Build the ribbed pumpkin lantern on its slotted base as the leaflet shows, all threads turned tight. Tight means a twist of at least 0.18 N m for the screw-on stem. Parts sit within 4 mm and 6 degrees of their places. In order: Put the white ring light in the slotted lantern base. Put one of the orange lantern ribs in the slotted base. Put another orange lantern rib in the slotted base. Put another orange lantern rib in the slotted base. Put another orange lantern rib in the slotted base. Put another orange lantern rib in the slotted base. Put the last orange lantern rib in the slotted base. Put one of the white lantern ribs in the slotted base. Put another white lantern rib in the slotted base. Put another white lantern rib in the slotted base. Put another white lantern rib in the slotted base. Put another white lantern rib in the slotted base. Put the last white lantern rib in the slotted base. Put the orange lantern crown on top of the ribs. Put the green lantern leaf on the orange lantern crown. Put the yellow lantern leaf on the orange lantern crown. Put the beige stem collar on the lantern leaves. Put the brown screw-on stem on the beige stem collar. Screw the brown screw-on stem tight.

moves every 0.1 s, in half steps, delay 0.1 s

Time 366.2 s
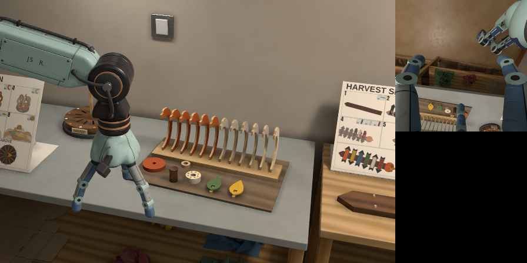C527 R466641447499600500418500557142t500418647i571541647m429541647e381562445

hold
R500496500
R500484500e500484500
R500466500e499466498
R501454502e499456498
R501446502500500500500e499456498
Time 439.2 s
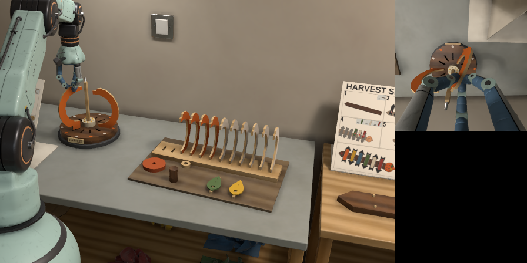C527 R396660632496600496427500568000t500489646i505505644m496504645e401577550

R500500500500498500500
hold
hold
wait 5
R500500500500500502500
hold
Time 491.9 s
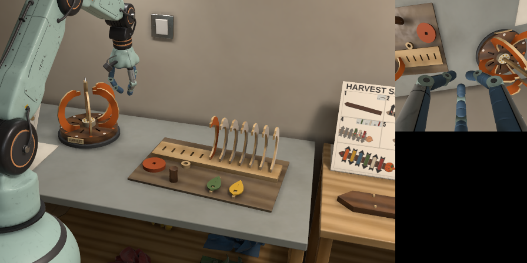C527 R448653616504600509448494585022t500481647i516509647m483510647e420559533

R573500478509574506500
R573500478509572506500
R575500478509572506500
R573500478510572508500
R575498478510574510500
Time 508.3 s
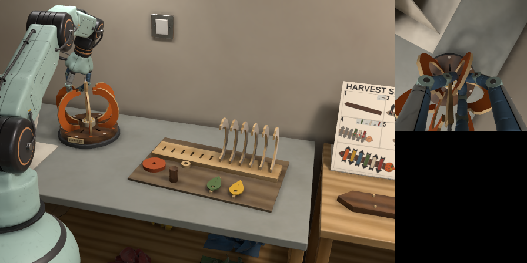C527 R393668644468595506523502597014t500482645i513510645m491508643e408589556

Rm487504504
Rm487504504
Rm488505503
hold
Rm499502501
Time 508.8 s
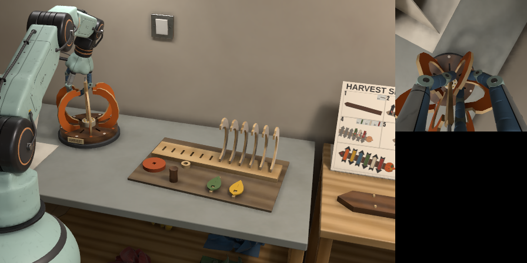C527 R394668644468595506524502597026t500481646i516510647m477510648e408589556

Rm502501500
R500492500m504501500
R500478500m505500499
R500466500m505498499
R500462500m504498499
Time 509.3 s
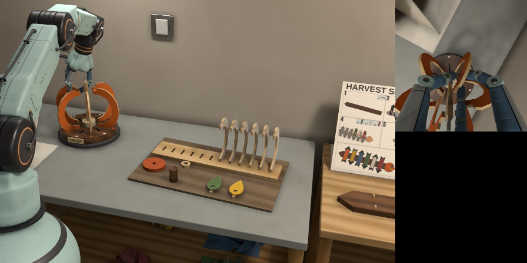C527 R394665644468594506524502597025t500481646i516510647m480512648e408588556

R502462500
R504460499500500498500
R514460501500502498500
R525462503500506498500
R535468504497508496500
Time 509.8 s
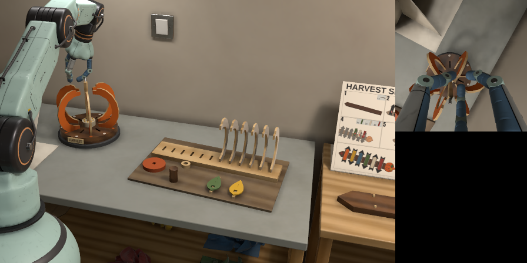C527 R396654645469595506525502597023t500481646i516510647m483510647e408586554

R537474501497510496500
R545476500497512496500
R562472497497516494500
R579474489495522495500
R592478483495530495500
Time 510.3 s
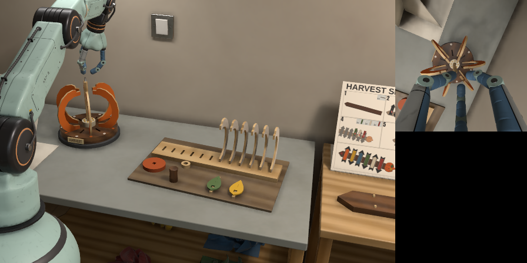C527 R410646644473596507537503593023t500481646i516510647m483510647e413586554

R599484476493534493500
R600490469493534493500
R601496463495534495500
R603500461495536495500
R600500459495536495500
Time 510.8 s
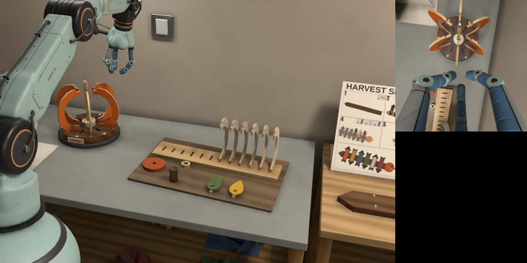C527 R437643636481598509564505576023t500481646i516510647m483510647e423579548

R598502459495536495500
R600504457495536495500
R598508457497536496500
R598508455497538496500
R597508454497538496500
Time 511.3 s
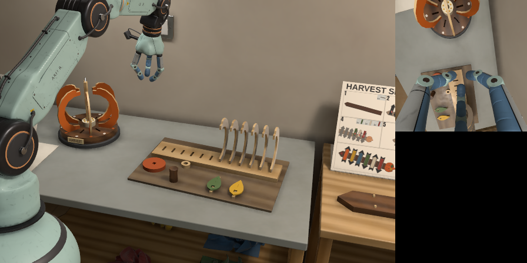C527 R464645625488599511587505550023t500481646i516510647m483510647e433573541

R598510455497536496500
R598512455497538496500
R596512456499538496500
R597512454499538496500
R597512454499536496500
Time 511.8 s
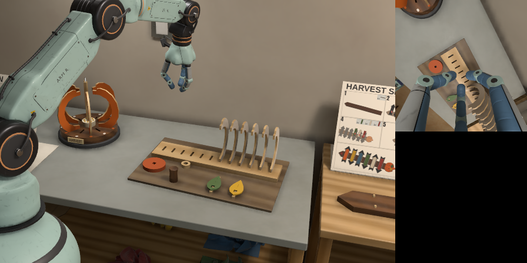C527 R491648612495599513599503516023t500481646i516510647m483510647e443573535

R595514454499536496500
R593518454501538496500
R594520456501538496500
R586524458502534498500
R575530464502528498500
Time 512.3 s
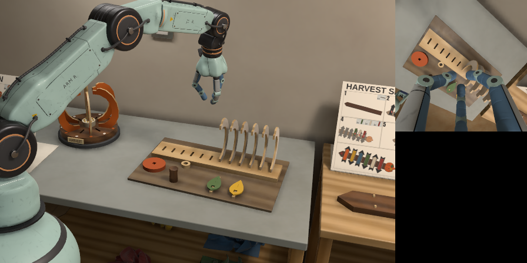C527 R517652600502599513598501481023t500481646i516510647m483510647e454578530

R552532474502520498500
R528530487502512498500
R509522496
R502514500500502500500
R500508500
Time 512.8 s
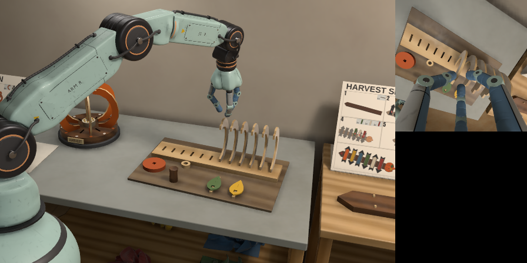C527 R527659595505599514595500468023t500481646i516510647m483510647e460583528

R500504500
R500502500
R500502500
hold
hold
R500512500i499499499m502499499
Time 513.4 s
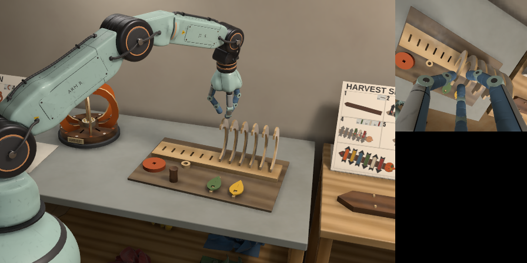C527 R527660595505599514595500468023t500481646i516510647m483510647e461583528

R502524502498500500500t500504498i493496497m507496497
R502530502t500500501i499499500m501499500
R500530502t500506498i493496497m507496497
R500524500t500511495i486492492m514492492
R500520500t500499500i502501501m498501501
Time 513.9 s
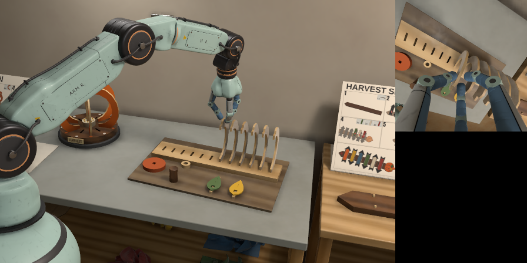C527 R527666595504599513595500468015t500483646i513507645m487508645e462586529

Rt500495502i507504503
Rt500495503i511505505m490504505
Ri505502502m495502502
Rt500500501i501500501m499501501
R500500500t500501500m501500500
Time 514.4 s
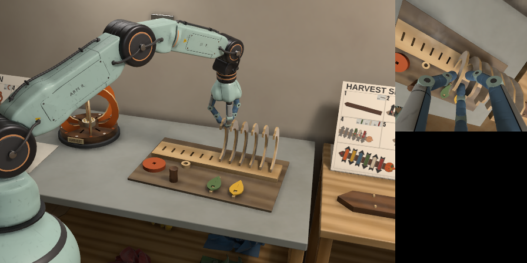C527 R527669595504599513595500468021t500481647i516509647m484509647e462587530

Rt500507500i495497500m505497500
R500502500t500507499m505497499
Rt500507499i495497499m505497499
R500502500t500502499i495497499m505497499
Ri495497500m500499500
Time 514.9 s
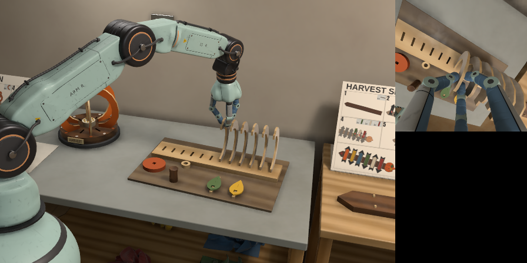C527 R527669595504599513595500468011t500487647i512507647m488507647e462587530

Ri495497500
R500500500i495496500m499500500
R500490500t500507497i492494495m509495496
R500480500t500519489i479486482m523486483
R500470500t500529480i469480468m533480470
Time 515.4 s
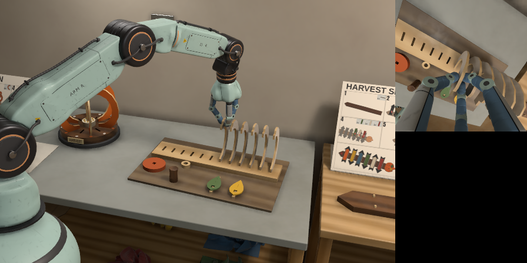C527 R527668595504599513595500468006t500487647i507505648m490506647e462587530

R500470498t500532477i468479466m533480467
R500480500t500531478m532481469
Rt500530479
R500498500t500529479
hold
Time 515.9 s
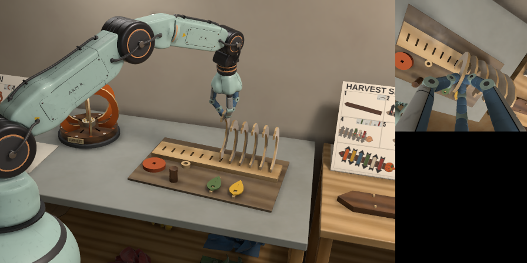C527 R527663595504599513595500468000t500489646i504505645m495505644e461585529

hold
hold
R489484504500496500500
R473468509500488502500
R446454516501476504500
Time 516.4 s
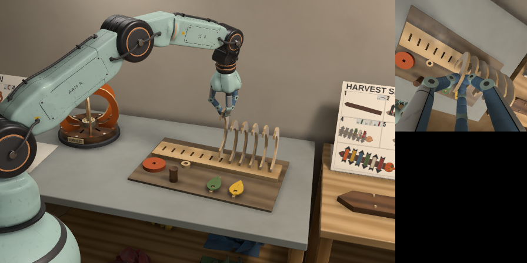C527 R526660596504599513595500470000t500489646i504505645m495505644e461584529

R425452522501468506500
R411452527501462506500
R408456529503460508500
R406456530503460508500
R404456530505458507500
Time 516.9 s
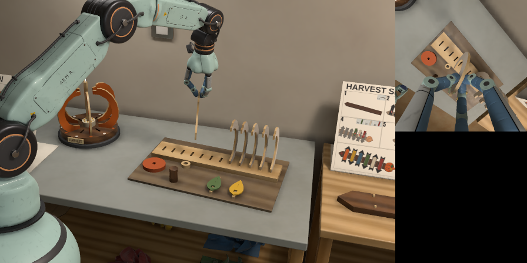C527 R504648602494599515600506502000t500489646i504505645m495505644e451573529

R406458530505458507500
R404458530505458507500
R406462530507460507500
R404462530509460506500
R404464530509460506500
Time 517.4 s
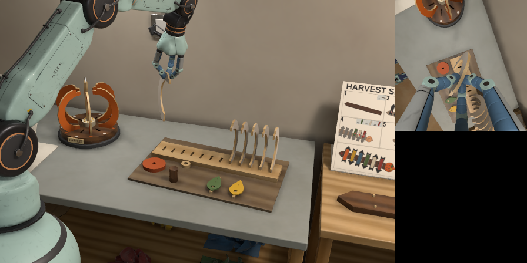C527 R477636611483597517591509541000t500489646i504505645m495505644e440564529

R404464530509460504500
R404466530509460504500
R402466530511460506500
R404470530511460506500
R404470530511460504500
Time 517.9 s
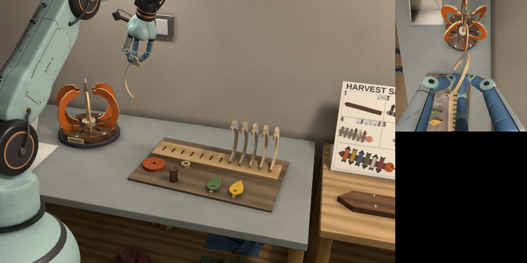C527 R450627619472594517568507573000t500489646i504505645m495505644e430560530

R400474533513458504500
R396478533513458504500
R400484533513458502500
R398490531513456502500
R404502530512458500500
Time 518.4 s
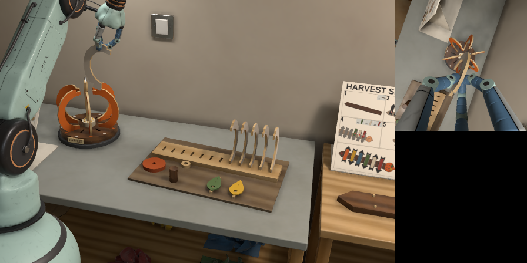C527 R422621628464592515535499594000t500489646i504505645m495505644e421561535

R410510529512462498500
R425520524508466499500
R440526519506472497500
R452534515503476493500
R459540512501478492500
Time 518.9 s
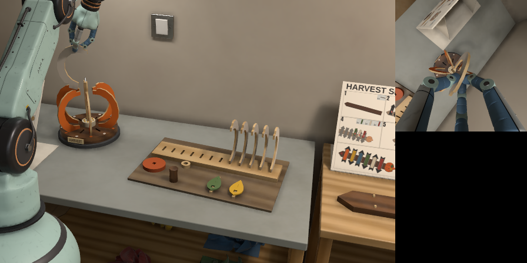C527 R401625635462592509502491600000t500489646i504505645m495505644e413567542

R465554511500478490500
R468568512498476488500
R474576511495478485500
R479586510493480483500
R485578509495484485500
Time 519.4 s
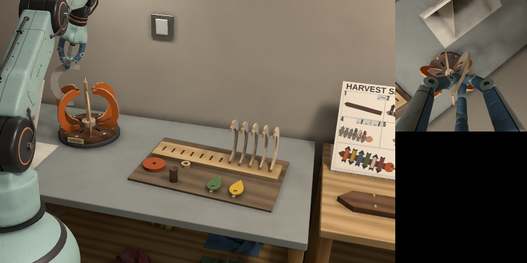C527 R393643637473596500480495598000t500489646i504505645m495505644e406576549

R493564505495488487500
R496548503496492491500
R498534502497496496500
R500522500500498498500
R502512500
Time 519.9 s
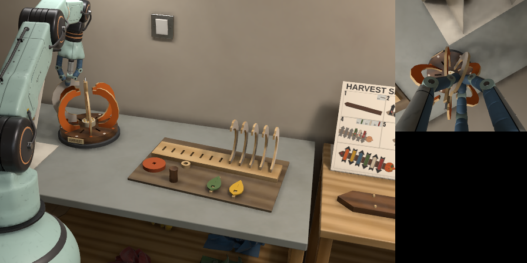C527 R392657638481598494471500596000t500489646i504505645m495505644e403587555

R500506500
R500506500
hold
hold
R500500500
hold
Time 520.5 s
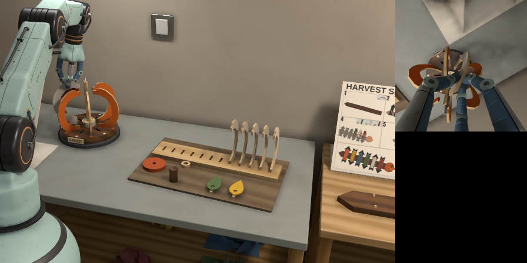C527 R392659638481598494471500596000t500489646i504505645m495505644e403587555

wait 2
R500504502
R500506502
R500506502
R500504500
hold
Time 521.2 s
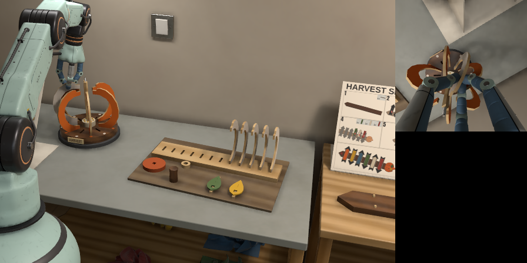C527 R392660638481598494471500596000t500489646i504505645m495505644e403588556

hold
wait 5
R500508500
R500516500
R500516500
R500512500
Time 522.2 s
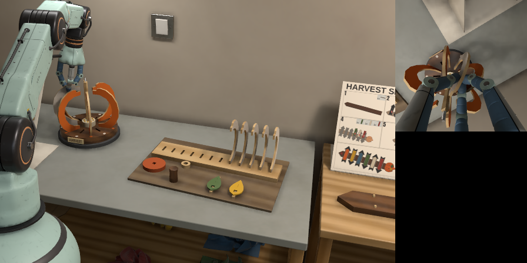C527 R392662638481598494471500596000t500489646i504505645m495505644e403588556

R498510498500500498500
R493514497499500496500
R492512499501500496500
R492506499501500496500m531480469
hold
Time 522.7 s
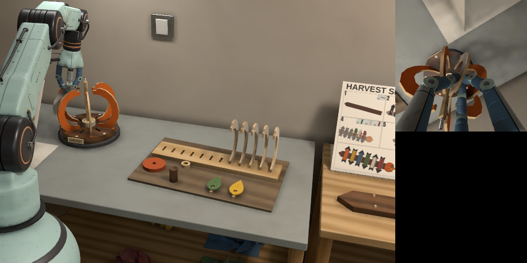C527 R391665638484599495471500596000t500489646i504505645m495505644e402588556

R498504500
hold
hold
Rt500529480
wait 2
Rt500516492i482488486m518489487
Rt500500499i499500500m501500500
Rt500498500i502501500m498501500
Rt500496500i503502500m497502500
Rt500494500i508504500m493504500
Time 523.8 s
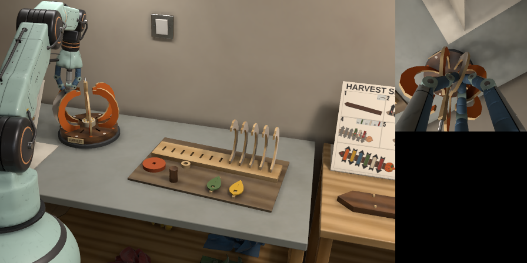C527 R390665638485599495471501596004t500487646i506506646m493506645e401588556

Rt500493500i508504500m490505502
Rt500495500i507503501m488506503
Rt500499500m489506503
Ri503500501m491507503
Ri502500500m491507503
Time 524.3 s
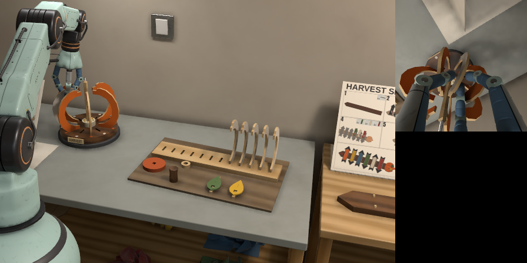C527 R390665638485599495471501596020t500479646i515510646m486506645e401587555

Rm491508503
Rm491509503
hold
R503494504m491510503
R503478504m492510504
R503466504
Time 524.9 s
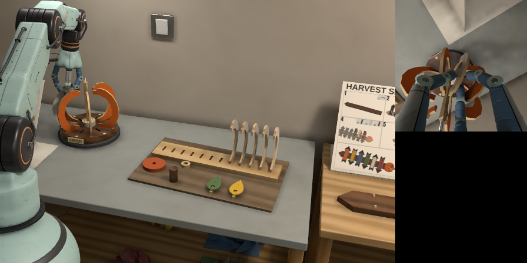C527 R390664638485599495472501596024t500480646i517510647m481510646e401587555

R500462502
R509460494500504500500m500503500
R525460483500514498500m504497499
R542468472497524496500m506494498
R555476465495532495500m506494498
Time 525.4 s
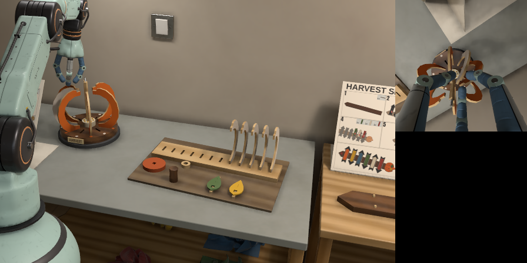C527 R394654636485599496478501598028t500480646i517510647m478515648e402582553

R570484461495540495500
R586490458495548495500m502498499
R598494455495552495500
R602498459495552495500
R605502462495554493500
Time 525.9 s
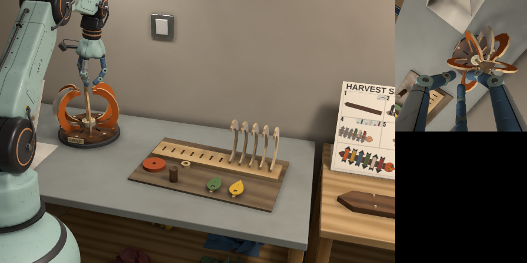C527 R416651624488599497520505598023t500480646i517510647m483510647e410568543

R606504466495554493500
R604506467495550495500
R606508466497550494500
R608508468497552494500
R606508468497552494500
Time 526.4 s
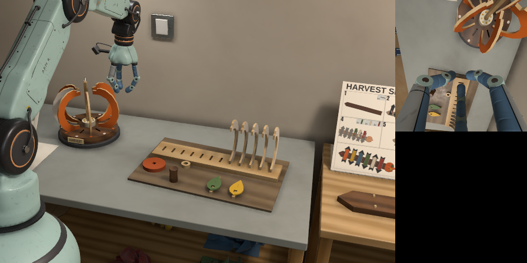C527 R445652615492600498565507576023t500480646i517510647m483510647e422564538

R602508471497550494500
R604508470497550494500
R606510470497550496500
R606510470499550496500
R608510470499552494500
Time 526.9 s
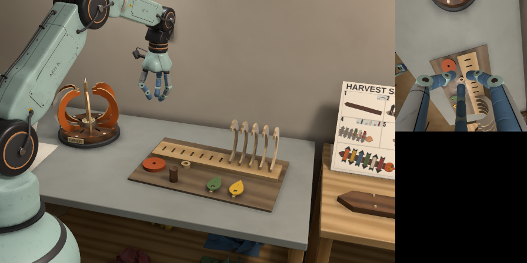C527 R474654607495600499593505537023t500480646i517510647m483510647e434567535

R604508470499550494500
R603508473499550496500
R607510472501550496500
R601510473501546496500
R587508476499542496500
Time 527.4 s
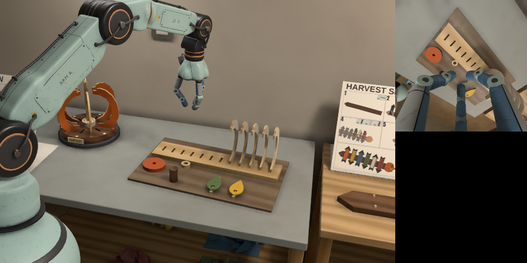C527 R503657599498600500599502490023t500480646i517510647m483510647e448575533

R568508481499534496500
R547506489502522498500
R525502493500512498500
R510500498
hold
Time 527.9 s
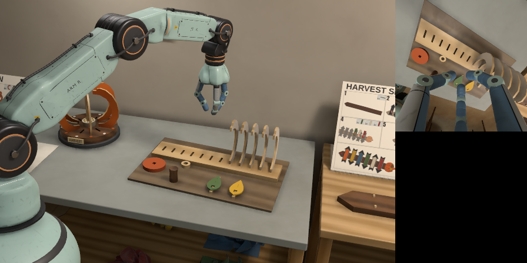C527 R517658595500600500594500467023t500480646i517510647m483510647e457584532

hold
hold
hold
hold
B500496500
B500488500
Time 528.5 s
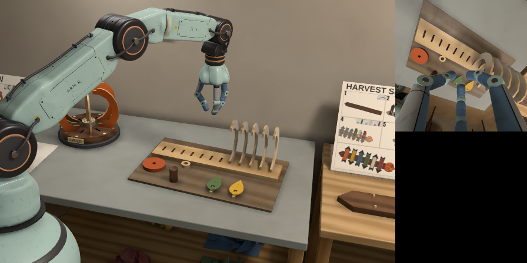C527 R517658595500600500595500467023t500480646i517510647m483510647e457584533

B501479501
B502473501
B502471501
R500500500 B502472501
B501475501
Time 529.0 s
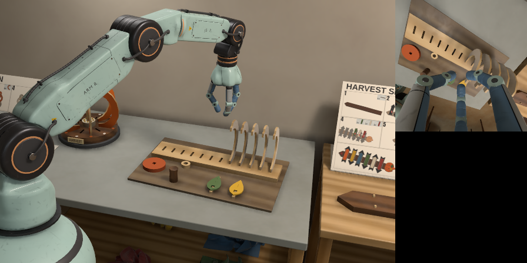C527 R527658593500600500595500468023t500480646i517510647m483510647e468584531

B501480501
B501488501
hold
hold
hold
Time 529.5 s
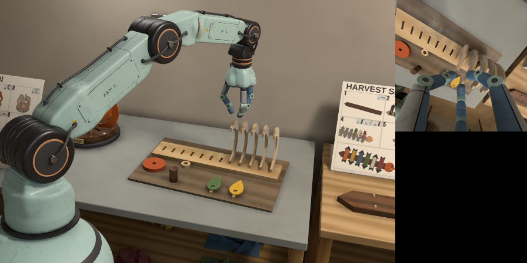C527 R536658592500600500595500468023t500480646i517510647m483510647e476584529

hold
hold
hold
hold
hold
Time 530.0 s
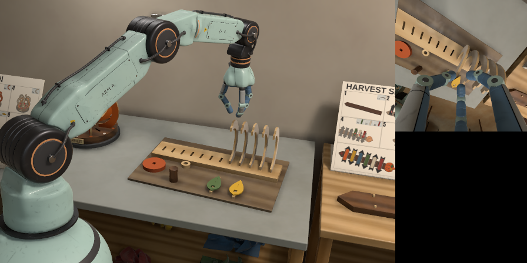C527 R535658592500600500595500468023t500480646i517510647m483510647e476584529

hold
hold
R500512500t500502499i497498498m504498498
R500526500t500510496i487493494m513493494
R502534500t500503499i495497498m505497498
R502534500t500510496i487492493m513492493
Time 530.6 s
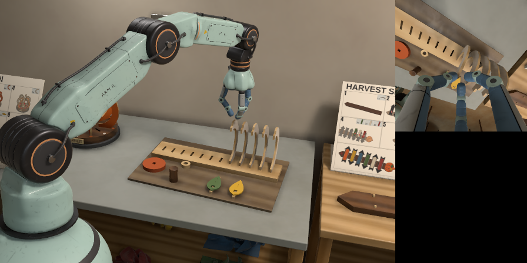C527 R535662592500600499595500468009t500486644i510506643m490506643e476585529

R500528500t500499501i500500501m500500501
R498520500t500496503i507504504m493504504
Rt500493504i510506506
Rt500494503i512507507
R502514500t500498501i513509508
